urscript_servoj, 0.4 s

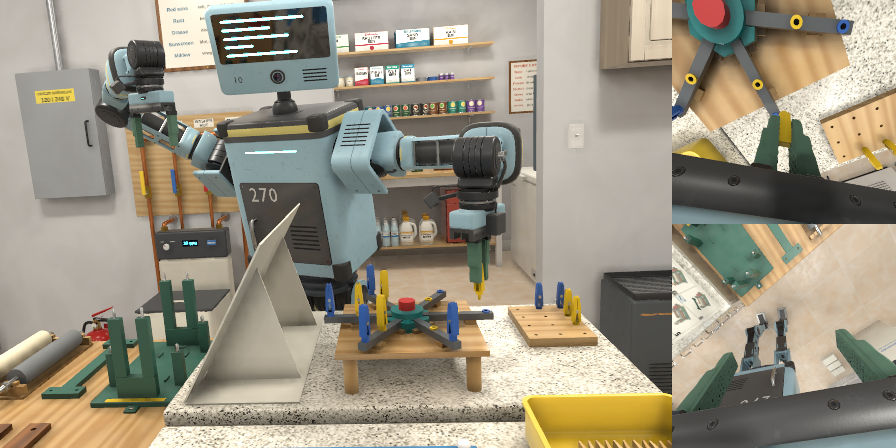R joints 143 43 -90 109 -51 106 -108, 326 -190 1317, 0 0 -100, 0 -100 0, 110. L joints -42 92 54 87 91 -92 -106, 362 622 1055, -1 0 -100, -97 25 1, 11. Torso joints 504. Base. Camera 1293 885 1336, -85 -50 -18, -50 86 -6
servoj([2.4915, 0.7531, -1.5680, 1.9031, -0.8868, 1.8525, -1.8930]) # right
rq_move(0) # right
servoj([-0.7343, 1.6108, 0.9480, 1.5102, 1.5931, -1.6009, -1.8479]) # left
rq_move(228) # left
set_torso([0.504])
set_base([0.000, 0.000, 0.0000])

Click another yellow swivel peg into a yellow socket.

servoj([2.4926, 0.7533, -1.5671, 1.9035, -0.8855, 1.8526, -1.8920]) # right
servoj([-0.9082, 1.9557, 0.9559, 1.2409, 1.7900, -1.4590, -2.1553]) # left
rq_move(254) # left
set_base([0.000, 0.000, 0.0001])
